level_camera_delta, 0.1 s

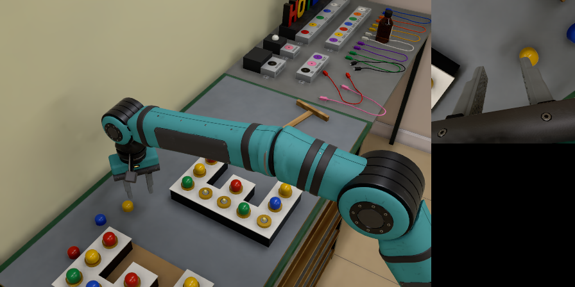R -206 843 788, 1 100 0, -95 1 -33, 42. Camera 927, -1 66 75, 100 2 0

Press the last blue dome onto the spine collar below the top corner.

R447517480500507501500
